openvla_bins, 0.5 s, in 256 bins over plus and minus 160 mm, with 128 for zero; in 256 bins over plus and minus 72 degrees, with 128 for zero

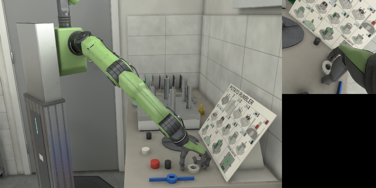R 209 289 1026, 1 95 30, 98 -7 16, 72, tips 15 4 124, 24 90 126, 6 91 126, -10 41 66. Base. Camera 1360, -2 -95 -30

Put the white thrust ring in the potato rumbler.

128 128 128 128 128 128 148 128 133 128 128 123 128 128 122 128 128 128 128 128 128 128
